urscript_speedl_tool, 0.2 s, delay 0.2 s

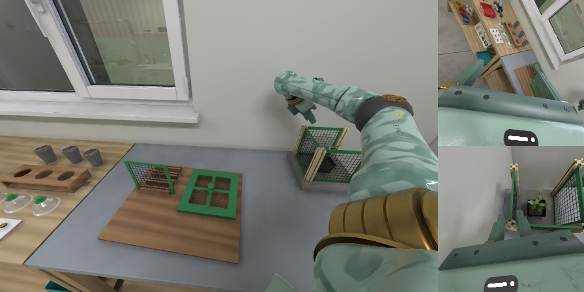R 384 287 605, 69 72 9, 15 -1 -99, 26. L -404 99 -186, -40 50 77, 66 -42 62, 110. Base. Head -42 35. Camera 523, 0 58 82, 100 0 0

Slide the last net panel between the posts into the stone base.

speedl(in_tool([-0.102, -0.014, -0.128, 0.46, 0.01, -0.56]), a=5) # right
rq_move(195) # right
speedl(in_tool([0.000, 0.000, 0.000, 0.00, 0.00, 0.00]), a=5) # left
rq_move(0) # left
set_base([0.000, 0.000, 0.00])
set_head([0.00, 0.00])
